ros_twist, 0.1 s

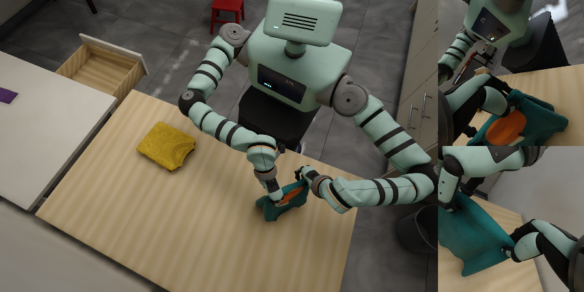R 479 183 205, 0 -1 -100, 52 85 -1, 2, tips 17 34 103, 18 49 105, 8 48 105. L 373 247 206, 0 0 -100, 52 86 0, 3, tips 12 -34 103, 18 -49 105, 1 -49 105. Base. Camera 739 179 995, -36 -27 -89, -57 82 -2

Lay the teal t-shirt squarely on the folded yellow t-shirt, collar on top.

right_twist: {linear: {x: 0.019, y: 0.007, z: 0.042}, angular: {x: -0.01, y: 0.00, z: 0.46}}
right_gripper: {position: 0.000}
right_thumb: {thumb_x: 0.000, thumb_y: 0.000, thumb_z: 0.000}
right_index: {index_x: 0.000, index_y: 0.000, index_z: 0.000}
right_middle: {middle_x: 0.000, middle_y: 0.000, middle_z: 0.000}
left_twist: {linear: {x: -0.009, y: -0.031, z: 0.046}, angular: {x: -0.01, y: 0.01, z: 0.37}}
left_gripper: {position: 0.000}
left_thumb: {thumb_x: 0.000, thumb_y: 0.000, thumb_z: 0.000}
left_index: {index_x: 0.000, index_y: 0.000, index_z: 0.000}
left_middle: {middle_x: 0.000, middle_y: 0.000, middle_z: 0.000}
cmd_vel: {linear: {x: 0.000, y: 0.000}, angular: {z: 0.00}}
